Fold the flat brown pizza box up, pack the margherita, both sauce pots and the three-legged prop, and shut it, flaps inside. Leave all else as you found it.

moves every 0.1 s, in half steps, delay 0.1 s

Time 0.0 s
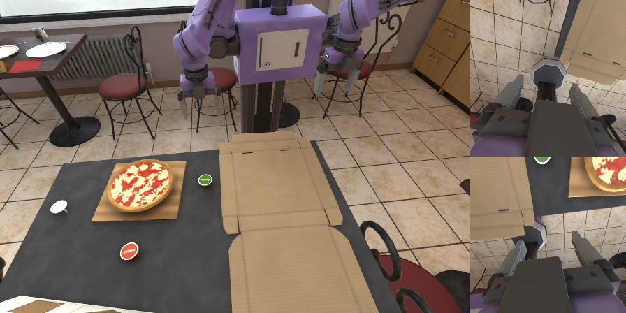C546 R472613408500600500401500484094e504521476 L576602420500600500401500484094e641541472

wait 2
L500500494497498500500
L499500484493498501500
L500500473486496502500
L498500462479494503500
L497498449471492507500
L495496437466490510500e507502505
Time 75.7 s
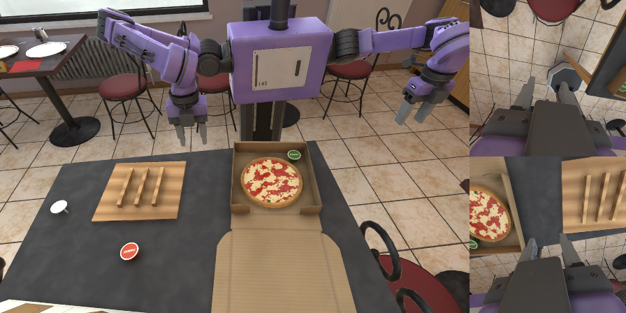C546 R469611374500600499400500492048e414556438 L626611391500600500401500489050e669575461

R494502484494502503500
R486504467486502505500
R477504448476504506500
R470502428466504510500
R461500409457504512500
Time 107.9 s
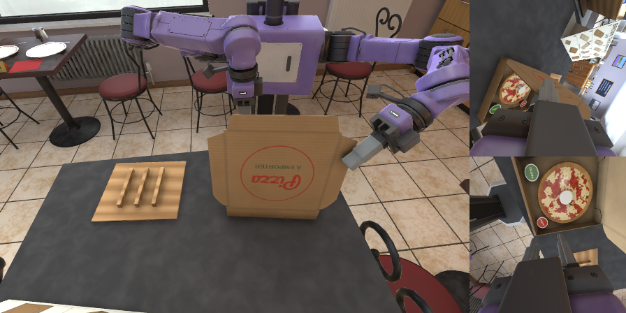C546 R502597382507600500492500400037e432553433 L556592333427562471443421477000e642573419

R422388414494502497500e517478504
R435402397490502504500e542478487
R450420378485502511500e568482465
R465442365481500515500e589492452
R475476377481500515500e580506452
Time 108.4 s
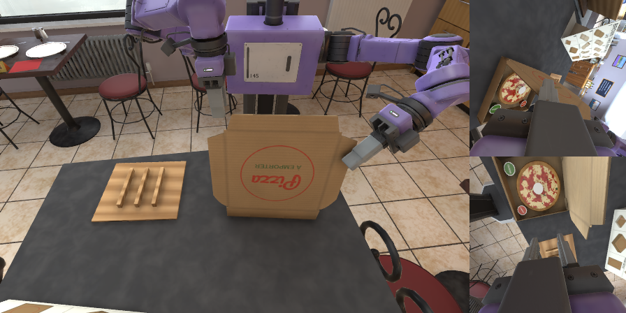C546 R489576359505600493492493401037e442549429 L556592333427562470443421477000e642573419

R484510401484502515500e559518461
R490546439490502509500e518528473
R495566464
R497558484496500501500
hold
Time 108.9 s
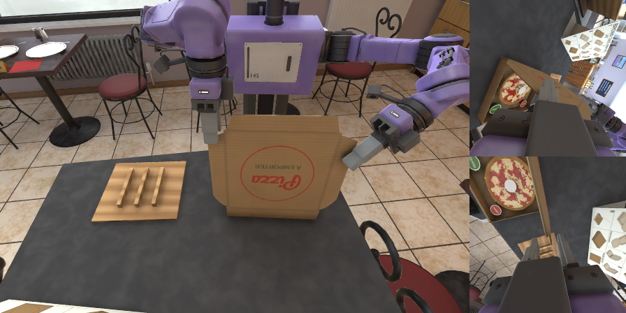C546 R487584345499599486492486401037e448554423 L556592333427562471443421477000e642573419

hold
R501500501
hold
hold
hold
R500498497503500500462 L500500500500500500538
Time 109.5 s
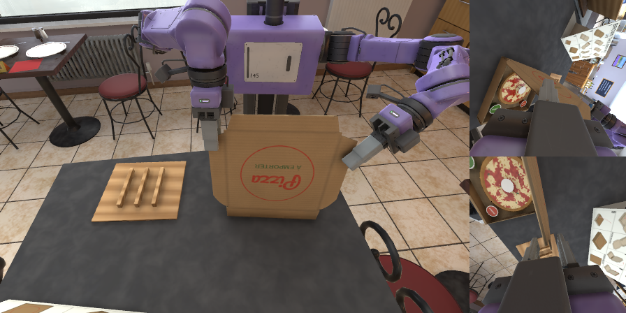C546 R487585345499599485492485401037e447554423 L556592333427562471443421477000e642573419

R500498497506498500500 L506496500
R500498497 L539474492499502499500
L572450487496508496500
L577440490489524488500
L557450500484542479500
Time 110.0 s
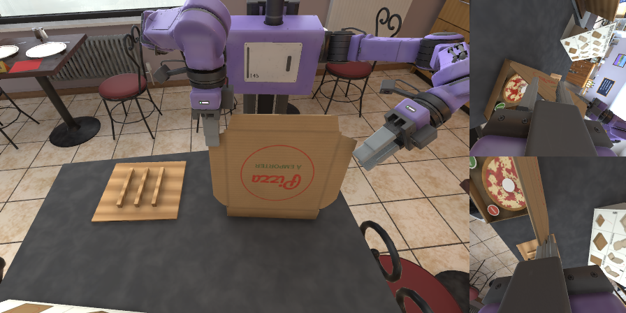C546 R487585345499599488493488401002e449554422 L565586332427563472440422481038e642571420

L526464511478558469500e454482466
L509472516474568462500e440478463
L499478520471574459500e433476464
L499478520471576459500
L499480520471576459500
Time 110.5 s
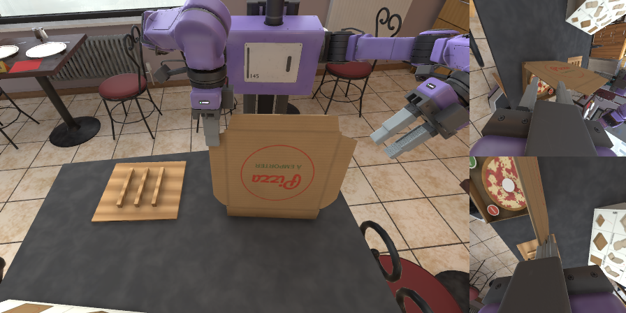C546 R487585345499599488493488401002e449555422 L569580334435576491425438523038e634568414

L502480520471576459500
L503480519471574459500
L502478517471574459500
L498478515470576457500
L488480514470576457500e441478491
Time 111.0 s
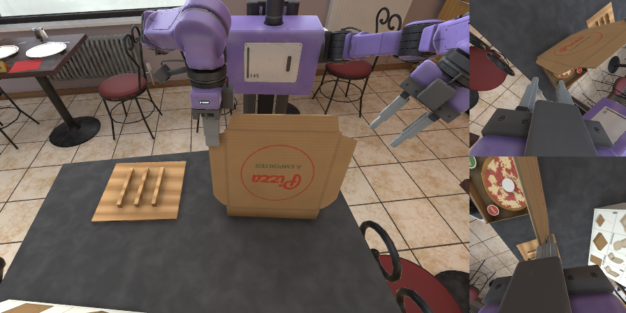C546 R487585345499599488493488401002e449555422 L570575338462592502441474577038e616559409

L474484513470576457500
L461488511471574459500
L451492512471572459500
L449496509472568463500
L457516506479556471500
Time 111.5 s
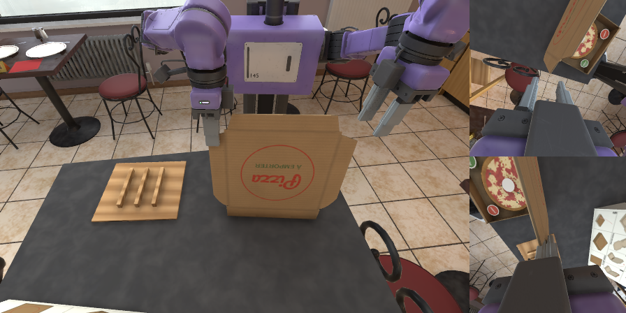C546 R487585345499599488493488401002e449554422 L563573340489599495483503599038e607556408

L470538500484538479500e499526487
L485564495492520488500e517542482
L492574491496508496500
L499558493
hold
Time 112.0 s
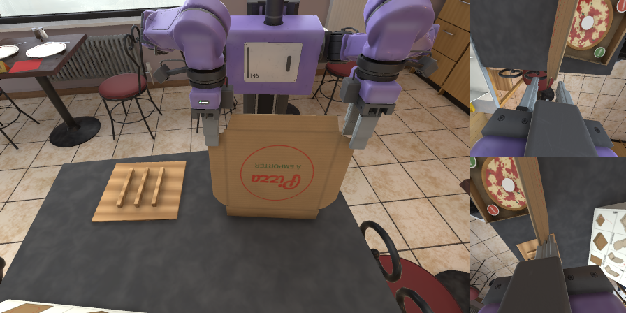C546 R486585345499599488493488401002e449554422 L558584340499599488507512599038e608562405

hold
hold
L500500500
L500500500500500500462
hold
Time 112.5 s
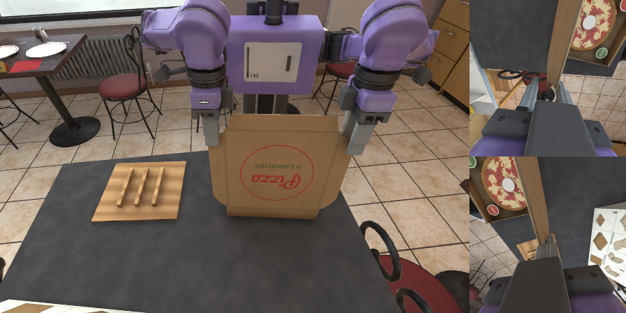C546 R486585345499599488493488401002e449554422 L558585340499599488507512599027e609563405

L500500500
hold
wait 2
R501500501500506500500 L501500501501494501500
R504502507500534494500 L500500508501464504500
R505502514499568490500 L498502515501430510500e515484511
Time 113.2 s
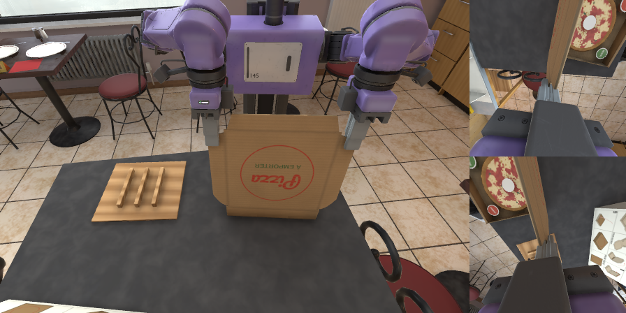C546 R486585345499599488488488401002e449554423 L558585340499599488502512599002e609562405

R510502520499596487500 L495502521501406513500e518478514
R513502521499606487500 L493502522501396513500e513474515
R516502518501608486500 L489502521502394514500e509468516
R518502517501608486500 L485502519502392514500e502466517
R522502515499608487500 L482500516502392514500e495468515
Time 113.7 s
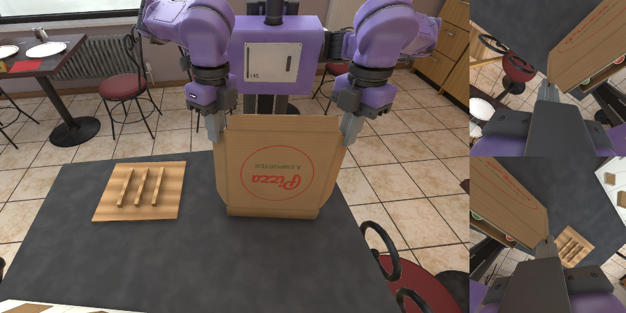C546 R489586349499599488424491435002e448548427 L556586344499599487434509575002e612557409

R522502512499608487500 L479500513502392514500e489468515
R524502508499608487500 L477500510502392514500e485468513
R525500504498608486500 L477500507502392514500e481468515
R524500500498608486500 L477498504502394514500e477470513
R523500496498606486500 L476498500502394514500e472472511
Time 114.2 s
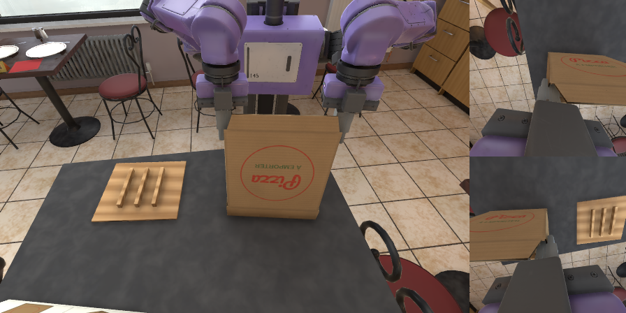C546 R493586351499599488400499502002e452543429 L552586346499599488401501512002e610551411

R522500491498606486500 L478498496502394514500e468474510
R520500490498602489500 L478498493501398513500e468478510
R513500491498572491500 L485498495500428508500
R506500495499538496500 L492498497500462506500
hold
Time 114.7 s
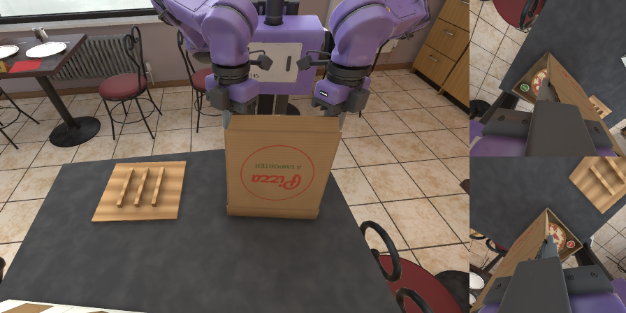C546 R497586349499599488423507564002e460539430 L548586345499599488415493447002e604546413

R500500500500500500500 L500498500500500500500
R494500503500474503500 L506500503500526497500
R490502507501446507500e475510499 L511500506499554493500
R484502509501424510500e465514497 L517500507499578490500
R481502509501414510500e461518495 L519500507499586490500
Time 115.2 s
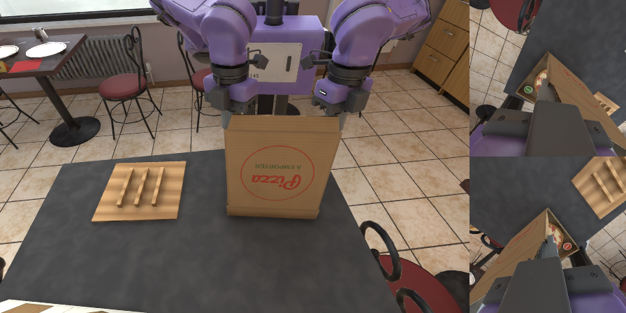C546 R496586350499599488410504544002e457540430 L549586346499599488405495469002e606547413

R478500506501412510500e465516497 L521500503499588490500
R479500503502412511500e469520493 L521498500499588490500
R479500500502412511500 L520498498501588489500
R480500499502416511500 L519498497499584490500e516526488
R486500499501442507500 L513500496499558493500
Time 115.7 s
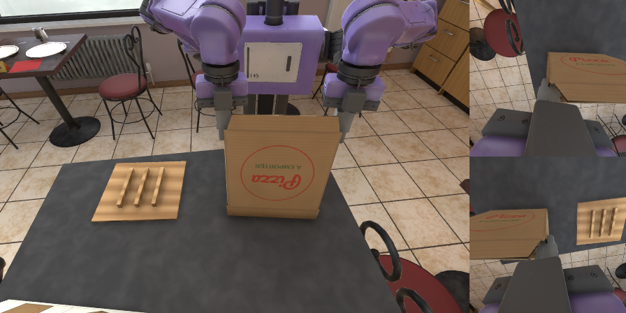C546 R492586350499599488402497479002e451544429 L554586346499599488406503535002e611552411

R493500501501470504500 L507500499499530496500
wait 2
R500500500500500500500 L500500500500500500500
hold
R500500500
R500500500500500500540
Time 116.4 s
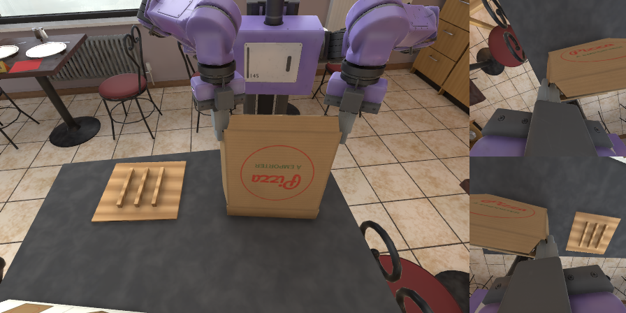C546 R491586350499599488406495466002e450545428 L554586346499599488412505547002e611554410

R500500500500500500540
R500500500500500500536
hold
hold
hold
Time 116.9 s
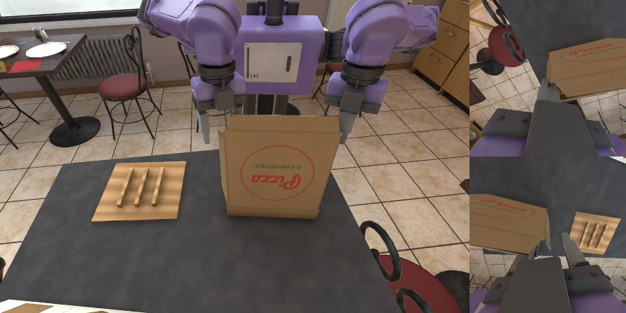C546 R491586350499599488406495466058e450545428 L554586346499599488412505547002e611554410

R500492503
R501454507
R505412512500494503500
R518396511495478507500
R529410509491458514500e541480504
R542438502486438521500e531490499
